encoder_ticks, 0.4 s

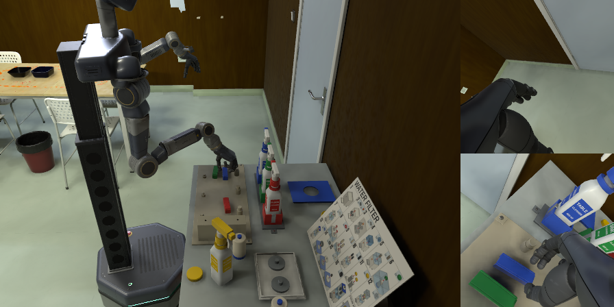R joints 27 4 -50 94 -14 -72 37, 444 -116 55, -12 3 -99, 97 -21 -12, 30, tips 15 25 124, 24 69 125, 7 69 125, -10 40 66, -22 39 59. L joints 93 65 -69 107 46 -86 38, 412 500 313, 0 0 -100, -79 -62 0, 96, tips 15 12 123, 21 -106 124, 4 -106 125, -13 -107 122, -28 -104 102. Torso joints 667. Base. Camera 104 -1419 986, 23 82 -53, 96 -27 0
2360,2093,1484,3120,1885,1231,2464,30,15,25,124,24,69,125,7,69,125,-10,40,66,-22,39,59,3112,2791,1258,3260,2573,1066,2475,96,15,12,123,21,-106,124,4,-106,125,-13,-107,122,-28,-104,102,667,0,0,2048

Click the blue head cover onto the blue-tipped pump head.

2359,2082,1489,3068,1873,1290,2475,24,15,30,124,24,65,125,7,65,125,-10,40,66,-21,39,59,3111,2791,1258,3260,2573,1066,2475,96,15,12,123,21,-106,124,4,-106,125,-13,-107,122,-28,-104,102,667,0,0,2048
